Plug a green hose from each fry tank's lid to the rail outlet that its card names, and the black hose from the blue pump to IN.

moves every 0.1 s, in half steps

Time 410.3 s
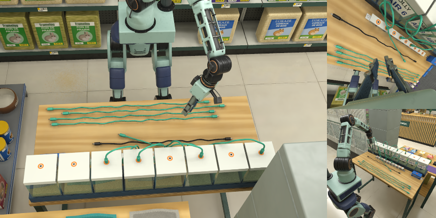C556 R543827470468595496440476423024e535722547

R418534492524480522500
R419538488524480520500
R415542484524482522500
R414548480522482522500
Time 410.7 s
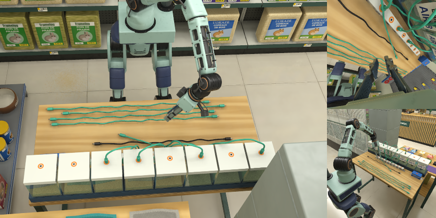C556 R524835467453588507456483412024e535730537

R416552476522482520500
R414554474522480520500
R412558472522480522500
R422552475520482520500
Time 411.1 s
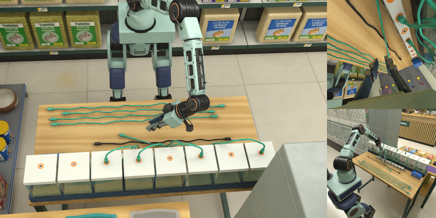C556 R508846462440579513469492405024e534744525

R436544478517486516500
R455530484511490511500
R471518489507494509500
R486508495504496504500
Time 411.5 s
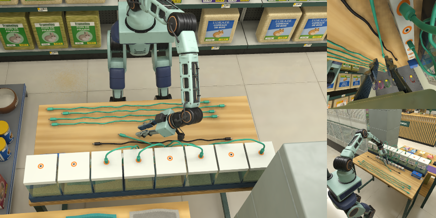C556 R497853458431571517477500403024e533755519

R492504497
hold
hold
hold
R484508502
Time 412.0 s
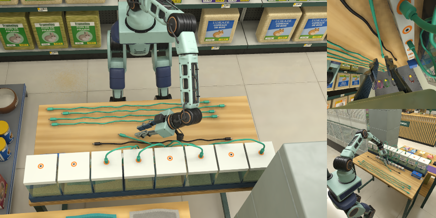C556 R496853458431571516477500403024e533755519

R465520507500498500500
R447528509
R441532508500498500500e490502495
R441536508
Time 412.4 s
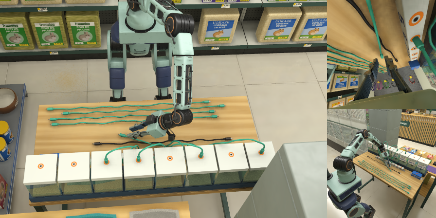C556 R488858459431571516478500402024e530755517

R453538508500498500500
R471534505
R492526501
R500514500
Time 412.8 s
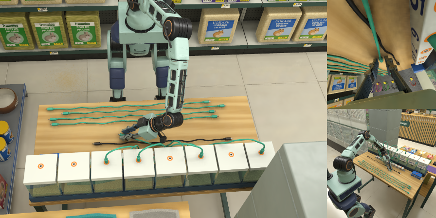C556 R479866460431570515479500402024e529758516

hold
R502506500
R502506500500500500490
R502506500500500498490
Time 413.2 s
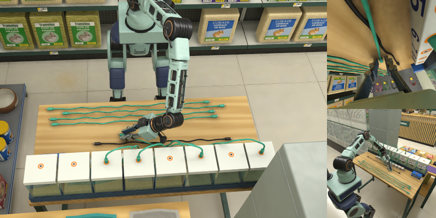C556 R479866460430570515479500402020e529759516

R502506500500500498490
R502506502500500500484
hold
hold
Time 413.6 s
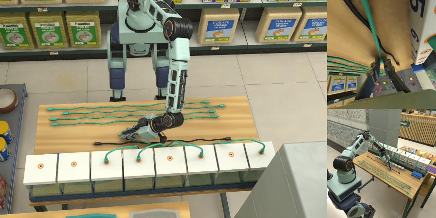C556 R479866460430570514479499402013e529759516

hold
hold
hold
hold
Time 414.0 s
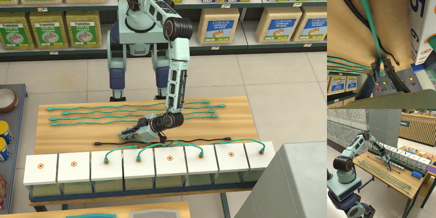C556 R479866460430570514479499402012e529759516

R502484502
R502460500500500498500
R506428497497506494500
R513416495491512489500
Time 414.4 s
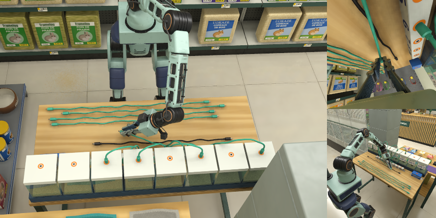C556 R480856460433573514477498403012e528752518

R519422492483520486500
R525438492479524484500
R525448490480524482500
R525450490480524480500
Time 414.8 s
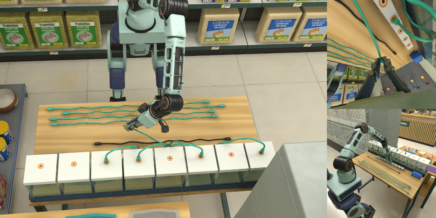C556 R485844458443581513462489408012e523739523

R525448490480526480500
R525448488480526480500
R525446488478526480500
R525446488478526480500
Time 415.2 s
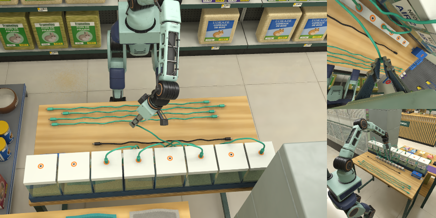C556 R491831456461592507441481422012e518729528

R527448491478524480500
R531450489478524480500
R539454488480526480500
R549458489480526480500
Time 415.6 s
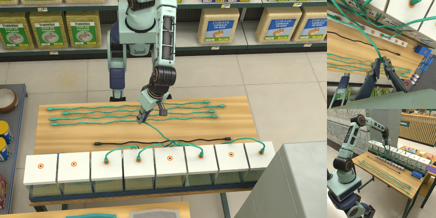C556 R497821454473596499427479435012e514720535

R561464488478524480500
R572468487478524480500e511476533
R584472484478526480500
R594480483480524480500
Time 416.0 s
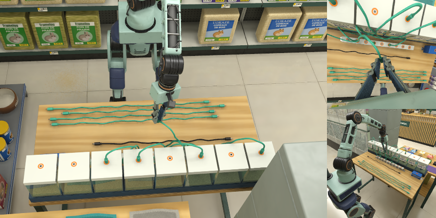C556 R515814450488598485412483457012e516715542

R602486484480522480500
R608488484478522480500
R612490485478524482500
R608490484480524482500
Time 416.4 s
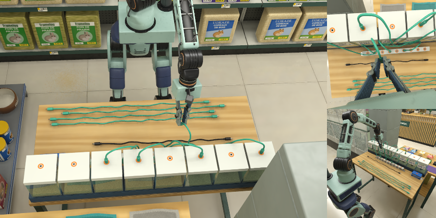C556 R539811447498596471404490475012e522714547

R604494484480522480500
R594500483476520480500
R538522485473516485500
R475544488471510489500
